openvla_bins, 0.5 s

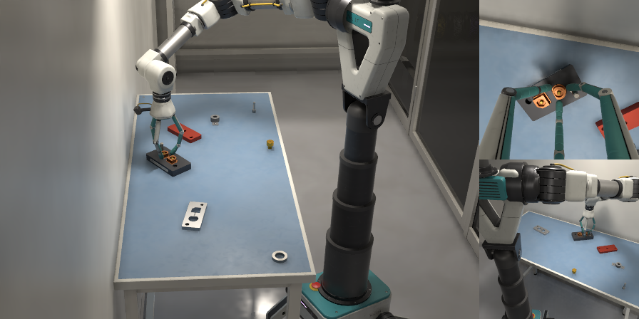R -257 -24 2396, -2 85 52, 29 -49 82, 36, tips 0 -24 199, 21 12 199, -21 12 200. Base. Camera 2113, 1 -85 -52

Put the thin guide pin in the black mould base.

129 105 118 128 126 131 54 128 127 128 128 128 128 128 128 128 128 128 128
